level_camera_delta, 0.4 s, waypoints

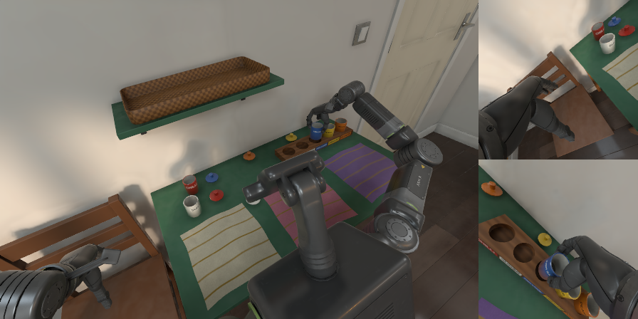R 299 569 824, 0 100 1, -63 0 78, 47, tips 15 17 124, 24 78 125, 6 79 125, -10 42 56, -22 42 51. L -356 492 189, 0 100 0, 48 0 -88, 96, tips 15 12 123, 21 -106 124, 4 -106 125, -13 -107 122, -28 -104 102. Base. Camera 1416, -7 66 75, 100 10 0

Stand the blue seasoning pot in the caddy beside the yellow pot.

R501506500500500500485t501518496i499490498m500493498r500500500l501499501 L500500500 B500500500
